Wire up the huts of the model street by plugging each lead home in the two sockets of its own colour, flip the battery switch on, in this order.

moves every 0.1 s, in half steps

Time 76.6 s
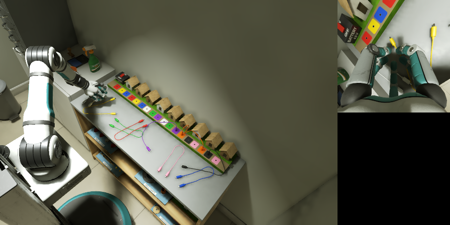C550 R408775519549582530430558458028t500478647i521493647m513518647r487518646l479493646e385643438

R511508505
R536528520
R548546529500498500500
R543552524
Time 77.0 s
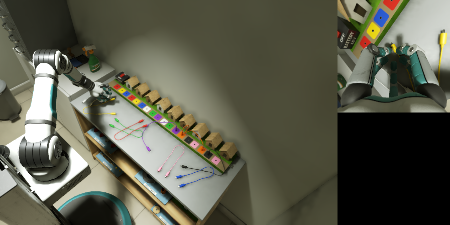C550 R416782524549582530430557457028t500478647i521493647m513518647r487518646l479493646e389649441

R527546515500498500500
R515536506
R508528502502498501500
R502516499
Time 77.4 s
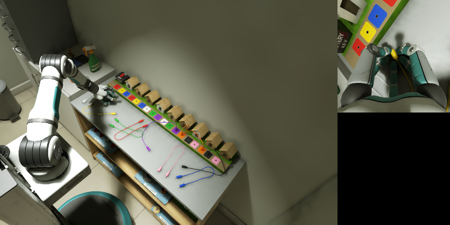C550 R419790526549582530430557457027t500478647i521493647m513517646r487517646l479493646e391657445

R501506498
hold
hold
Rt500502500i498501500m499501501r500501501l501500500
Rt500505500i495502500m497498501r502498501l504501500
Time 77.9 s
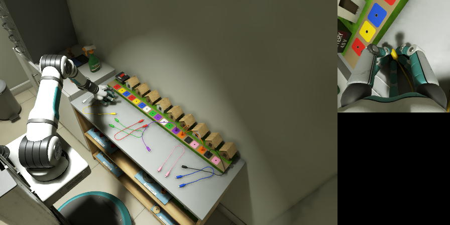C550 R419790526549582530430557457024t500479647i520493647m512515646r488516645l479493646e391658445

Rt500506500
Rt500506500i495502500m497497500r502498501l504502500
Rt500505500i495502500m497498500r502498501l505502500
Rr503497501
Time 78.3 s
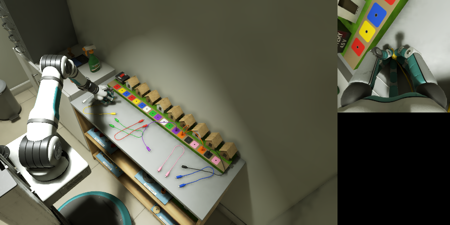C550 R419790526549582530430557457014t500486647i514496647m510512647r490512646l484495647e391658445

Rt500502498i496501497m497498498r502499498l503501498
Rt500500499i499500500m498499500r502499500l502501500
Rr502499500
Rt500500501i501500501
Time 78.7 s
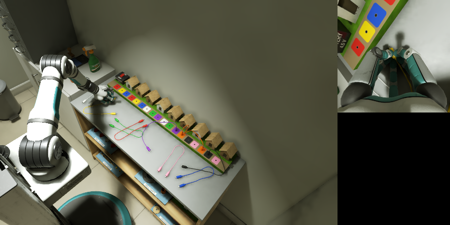C550 R419790526549582530430557457012t500487646i513496647m509511647r490511647l487496647e391658445

R501498498m498500500r503499500
hold
Rm497500499
Rr503500499
Rm496500499r504500499
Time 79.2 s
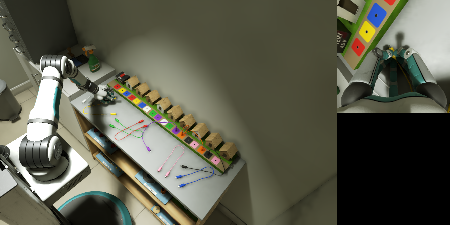C550 R419790526549582530430557457011t500487647i513496647m509511647r491511647l487496647e391658445

R501490498
R501478496
R501456496505506503500r504500498
R501438496513516507500m495500498r504499498
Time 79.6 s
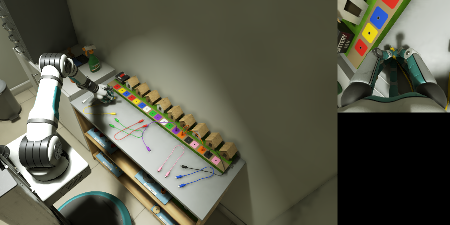C550 R419786526548582531429557459012t500487647i513496647m509511647r491511647l487496647e391654444

R503438497525540515500
R503450497537566526500
R504464499543578532500r505499498
R506472500547582533500m495499498
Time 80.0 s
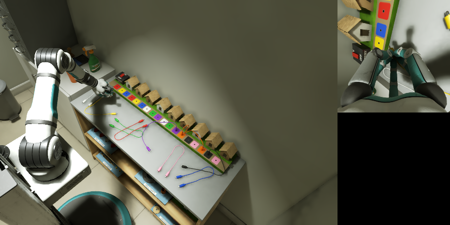C550 R419776526548582531413548505012t500487647i513496647m509511647r491511647l487496647e392646440

R506480500547584533500m494499498
R503484503545584533500
R502488507545584534500
R504488509545582534500
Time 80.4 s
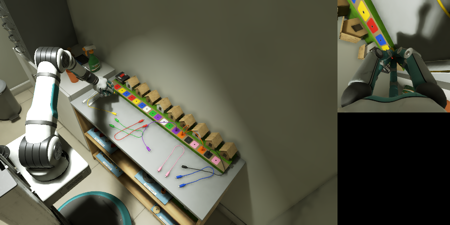C550 R420773527546584530428515568011t500487647i513496647m509511647r491511647l487496647e393645439

R506490510545582533500r506498498
R505492514545584533500m493499498
R508494519545584533500
R509494521545584533500r506498497
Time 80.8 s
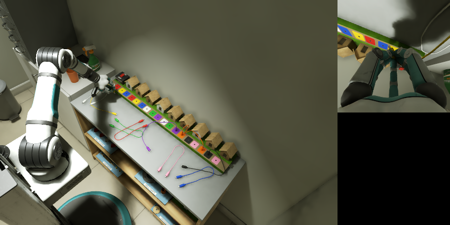C550 R421771531544585530482475595011t500487647i513496647m509511647r491511647l487496647e394645440

R514496526545584534500
R516498533545582534500
R521504539543578532500m493500497
R524512541539570527500
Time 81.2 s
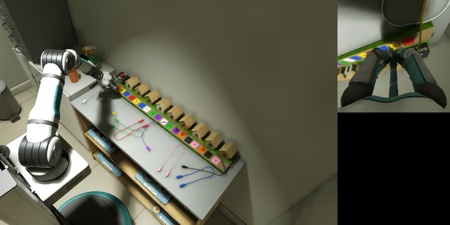C550 R425772538542585531545450574011t500487647i513496647m509511647r491511647l487496647e397650442

R530522537528550518500r507498497
R529526530518528509500
R518518517m492500498
R507504506504502501500
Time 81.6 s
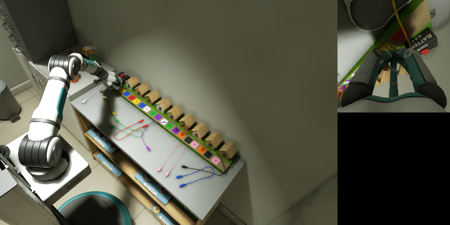C550 R430777545542584533566446552011t500487647i513496647m509511646r492511647l487496647e399659445

hold
R501496496
hold
Rr508498497
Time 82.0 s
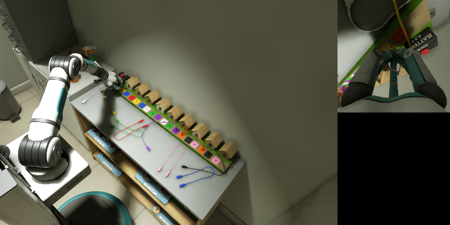C550 R430777545542584533566446552011t500487647i513496647m508511647r491511647l487496647e399659445

hold
Rm492500497
hold
R505498495502500501500
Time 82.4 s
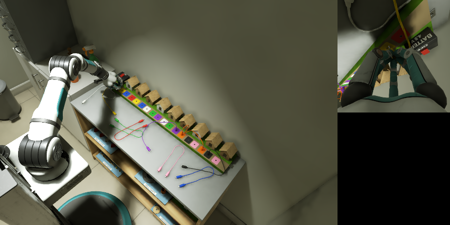C550 R430777545542584533566446552011t500487647i513496647m508511647r491511647l487496647e399659445

R517500492503502503500
R525502492505502505500
R520504495m491500498
R513504497
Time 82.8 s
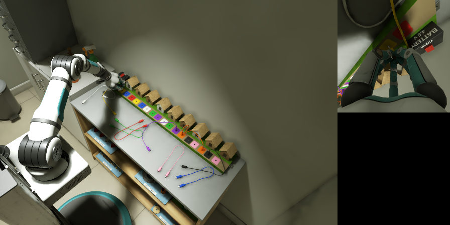C550 R434778545541584535568447550011t500487647i513496647m508511647r491511647l487496647e402658445

R508504500r509498497
R505502497503500495500r509498496
R500502492512500487500
R495502488518500478500m491500497
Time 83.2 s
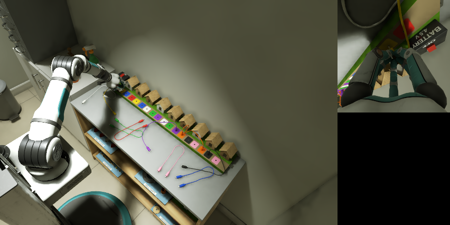C550 R435779545544581538566442548011t500487647i513496647m508511647r491511647l487496647e402659445

R491504487521500475500
R488504489522500473500r509498496
R490506491521500475500r510497496
R487506493518500480500m492500496
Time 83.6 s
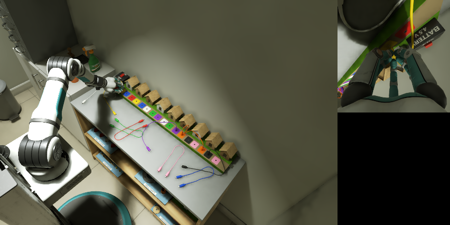C550 R434780543558565549553424538011t500487647i513496647m508511647r491511647l487496647e396661446

R490506491
R491506494500500500500r510496495
R497504495497500503500m491499496
Rm491498497
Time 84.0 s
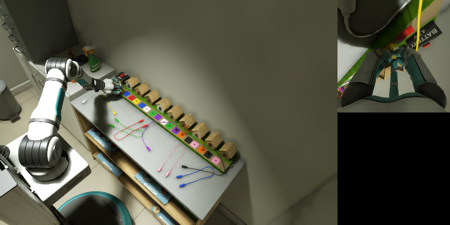C550 R432780543560562551550421536012t500487647i513496647m509512647r492512647l487496647e395662446

hold
Rm491497497r509495495
Rr509494495
R503506495497500505500m490497496
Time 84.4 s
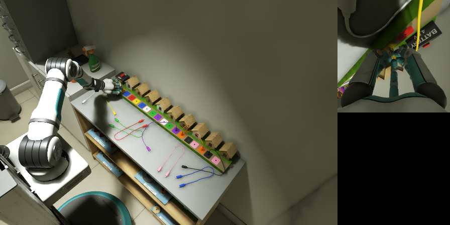C550 R432780543560562551550421536012t500487647i513496647m508512647r492513647l487496647e395662446

R503508495494500509500
R502510494492500508500m490497496r509493494
R500514494494500507500m490496496
R502516494497500505500r509492494
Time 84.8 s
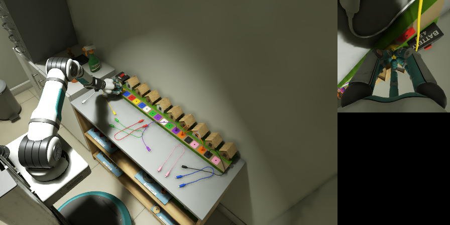C550 R432781542557566549553425539013t500487647i513496647m508512647r492513647l487496647e395662446

R502518494
R503512497m491495495
R503512497r510491493
Rm491494495r510490493
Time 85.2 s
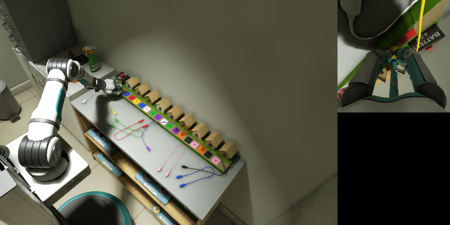C550 R432782542557566549554425539013t500487647i513496647m508513647r492513647l487496647e396662446

Rm491494495
Rm491493495r510490493
Rr510489493
R503510495t500498500i501499500m492495495r509491493l499499500
R503502497498500499500t500494500i505498500m495498495r506494493l495498500
R502496499501500496500t500491500i508497500m497502495r504498494l492497500
R502494499503500497500t500493500m498503496r502499495
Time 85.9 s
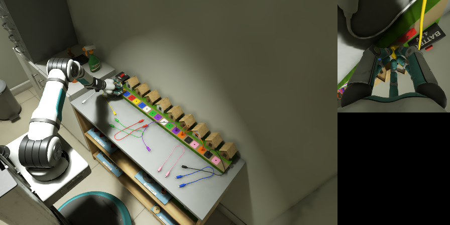C550 R433782543558565549552424538016t500480647i518494647m509512644r492511644l482494647e396663446

R501492496505500497500m498504497r502501496
Rm499505499r501503498
Rm500506501r500504500
Rm501506502r499504502
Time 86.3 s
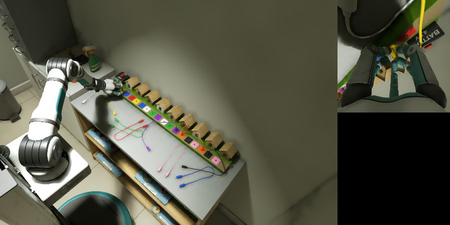C550 R433782542559563550552423537020t500478647i521493647m508515642r492514642l479493647e395662446

Rm502506503r496504504
Rm503506504r495503504
Rm504506504
R501496498m504505504
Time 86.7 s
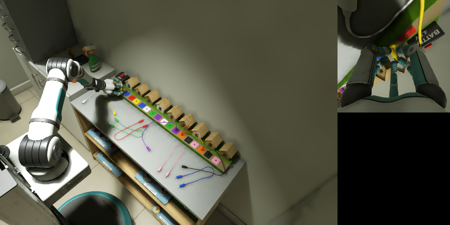C550 R433781542559563550552423537026t500478647i521493647m510517645r488517646l479493647e395662446

Rm504505504
hold
Rm503503502
hold
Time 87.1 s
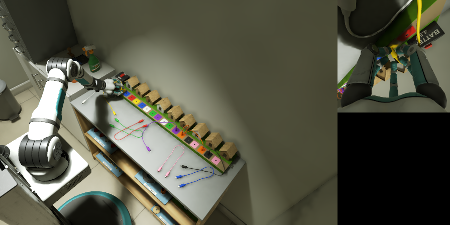C550 R433781543559563550552423537029t500478647i521493647m513520648r488517646l479493647e395662446

Rm502501501
R494490490499500498500
R478476474495496497500m502500500
R462460457486490492500m501500500
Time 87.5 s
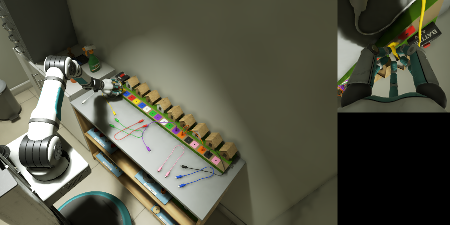C550 R430778539559564550549423540029t500478647i521493647m514520648r488517646l479493647e394659445

R456452441468484481500m500499499
R461454436452480471500m499498499
R472460441443478466500m498498499
R483468448438478469500
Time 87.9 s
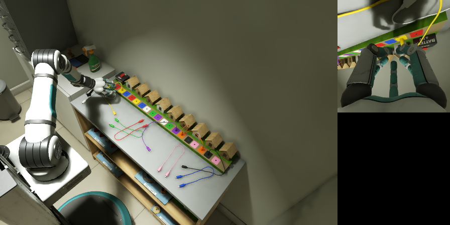C550 R422770527566566537526435571028t500478647i521493647m514518647r487517646l479493647e388649441

R489474456436480475500
R492478461435480481500
R495480464433480487500
R497480464431482494500
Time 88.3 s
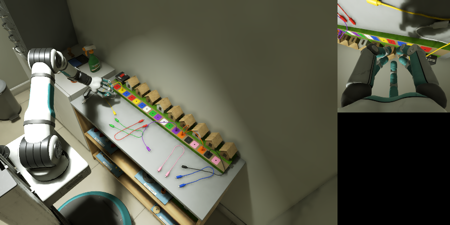C550 R421765518570570514506474596027t500478647i521493647m513518647r487517646l479493647e385647440

R500480467431482503500
R502482469432480513500
R503482472434478522500
R507484473437478529500
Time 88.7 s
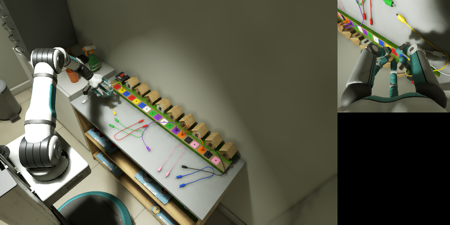C550 R421762512562578488491522597027t500478647i521493647m513518647r487517646l479493647e388647440

R510488471438476538500
R512490470443474545500
R513494472450474549500
R515502473461478546500
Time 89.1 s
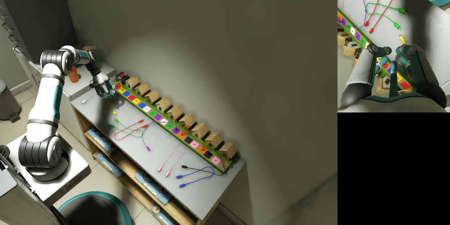C550 R423761506539585465462550578027t500478647i521493647m513518647r487517646l479493647e395650442

R513514472472486536500
R510514478482492522500
R505508487
R502500494
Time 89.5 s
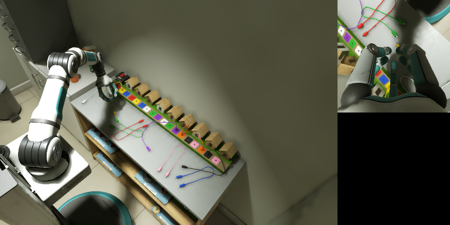C550 R424764502529585457451552570027t500478647i521493647m513518647r487517646l479493647e400654443

hold
hold
R509536490500506500500
R517576482502514501500
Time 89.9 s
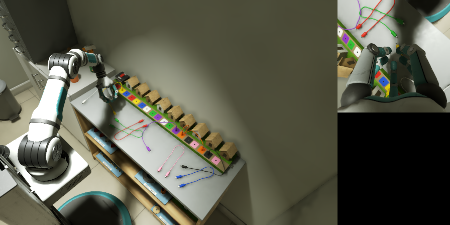C550 R425769501528585456454552572027t500478647i521493647m513518647r487517646l479493647e401655444

R518590480500516500500
R514574487502514501500
R507562489502512501500
R504550493502510501500
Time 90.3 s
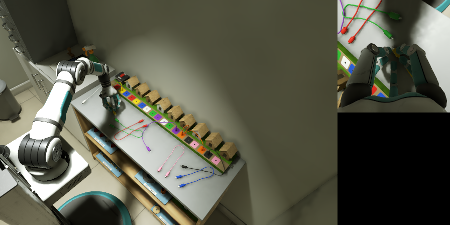C550 R428785499523586454461552576027t500478647i521493647m513518647r487517646l479493647e404667447

R501540496
R502528499
R501516498
hold
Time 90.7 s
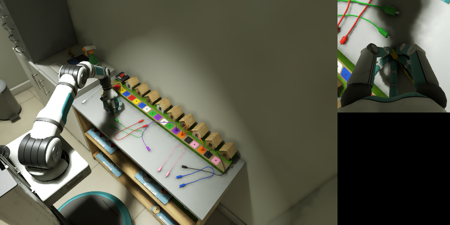C550 R428790499523586454462551577026t500478647i521493647m513516646r488516646l479493647e405673448

R499502496
Rm501503501r500502501
hold
Rm501504501r500503502
Rt500502500i498501500m499502501r500502502l502501500
Rt500505500i495502500m498499501r502498501l505502500
Rt500505500i495502500r502498501
Rt500505500i494502500m497498501r503497501l506502500
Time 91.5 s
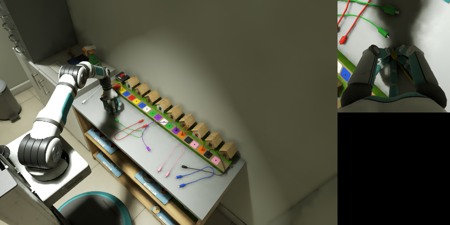C550 R428790499523586454462551577019t500482647i518494647m511514646r489514646l482494647e405673448

Rt500505500i495502500m497498501r503497501l505501500
Rt500501500i498500499m500501500r501500500l502500499
Rt500503498i495501497m497498498r503498497l505501497
Rt500501500i499500500m498499500r502500500l501501500
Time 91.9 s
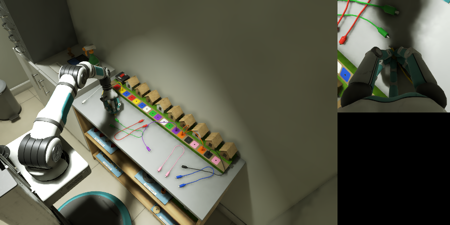C550 R428791499523586454462551577014t500485646i513496646m510512646r491511646l487495646e405673448

hold
Rm497499501r502500501
Rt500503498i496501498m497498498r503498498l504501498
Rt500501500i499500500m498499500r502500500l501500500
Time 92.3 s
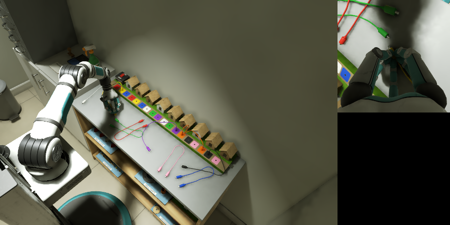C550 R428791499523586454462551577011t500487646i513496647m509511647r491511647l487496647e405673448

hold
Ri501500500m498500500l499500500
R501496498r503500500
R501488496
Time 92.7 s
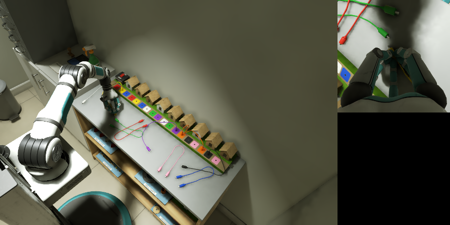C550 R428790499523586454462551577011t500487647i513496647m509511647r491511647l487496647e405673448

R501476496500502500500m497500499r503500499
R503456497503504497500
R503440497509508490500m496499499r503500498
R507436496524520471500t500499500r504500498
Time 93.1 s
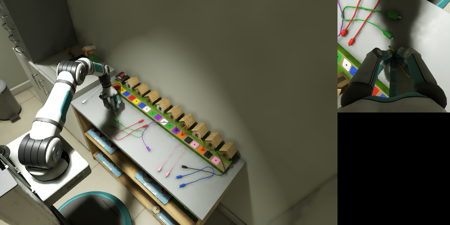C550 R428783499524586456466550580012t500487647i513496646m509511647r491511647l487496646e404665446

R511444497538534456500
R516458500550544453500m496499498
R524470504554546458500
R529480510559548466500
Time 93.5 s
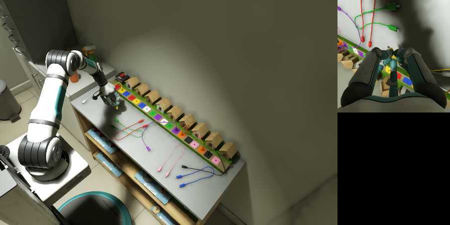C550 R432774500542587475505525597012t500486647i513496646m509511647r491511647l487496646e401648441

R531484516562550475500m495499498
R536488522566550484500r504500499
R539490527567550491500
R545494533566552499500
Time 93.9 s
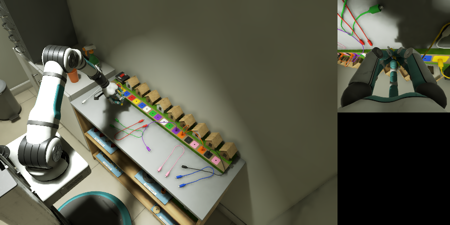C550 R440771505549587500541477589012t500486647i513496646m509511647r491511647l487496646e402641437

R549496542567552505500r505499499
R557504550563550510500
R560512555556544515500m494499497
R556522548540532513500
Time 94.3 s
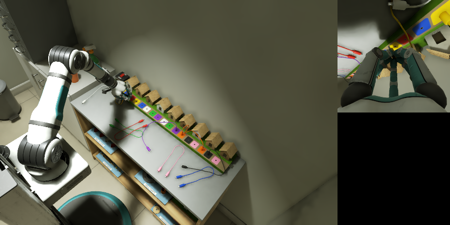C550 R452773517547586521569449551012t500486647i513496646m509511647r492511647l487496646e409642437

R545528534521518506500r505499498
R525520517508508500500m494499498
R509506504
hold
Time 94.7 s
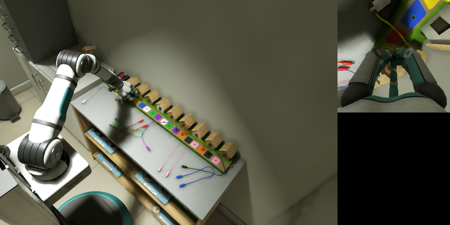C550 R458777522547584525574446540011t500486647i513496646m508511646r492511647l487496646e413648439

hold
hold
R513500491505502503500
R522502487509504504500
